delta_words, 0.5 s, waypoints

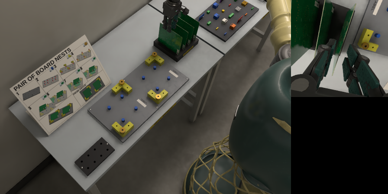R 127 1143 1098, -5 100 -5, -69 -7 -72, 26. Base. Camera 1317, 0 86 50, 100 0 0

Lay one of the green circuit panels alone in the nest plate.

R down 15 tipaway 0 close 26 B500500500
